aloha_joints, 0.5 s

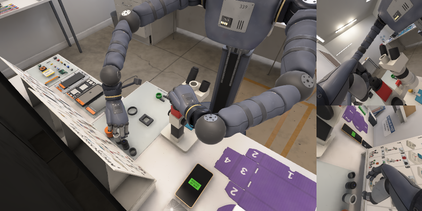R joints 77 31 -86 62 90 -45 -39, 718 -163 132, 22 -15 -96, 48 88 -3, 38, tips 15 20 124, 23 73 126, 7 73 126, -10 41 66, -21 39 60. L joints 73 15 -62 48 134 -96 -92, 557 4 266, -26 -51 -82, 50 65 -57, 0, tips 21 -44 80, 18 -48 124, 6 -44 74, -10 -40 66, -22 -39 60. Torso joints 741. Base. Camera 942 232 754, -50 -42 -75, -59 80 -5
[1.270, 0.262, -1.087, 0.843, 2.346, -1.676, -1.609, 0.00, 0.021, -0.044, 0.080, 0.018, -0.048, 0.124, 0.006, -0.044, 0.074, -0.010, -0.040, 0.066, -0.022, -0.039, 0.060, 1.348, 0.535, -1.506, 1.083, 1.570, -0.782, -0.685, 0.40, 0.015, 0.020, 0.124, 0.023, 0.073, 0.126, 0.007, 0.073, 0.126, -0.010, 0.041, 0.066, -0.021, 0.039, 0.060, 0.741, 0.000, 0.000, 0.000]

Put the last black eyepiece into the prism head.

[1.268, 0.261, -1.087, 0.843, 2.346, -1.676, -1.611, 0.00, 0.022, -0.045, 0.081, 0.018, -0.047, 0.125, 0.006, -0.043, 0.074, -0.010, -0.040, 0.066, -0.022, -0.039, 0.060, 1.262, 0.510, -1.535, 1.046, 1.489, -0.644, -0.570, 0.40, 0.015, 0.020, 0.124, 0.023, 0.073, 0.126, 0.007, 0.073, 0.126, -0.010, 0.041, 0.066, -0.021, 0.039, 0.059, 0.742, 0.000, 0.000, 0.000]
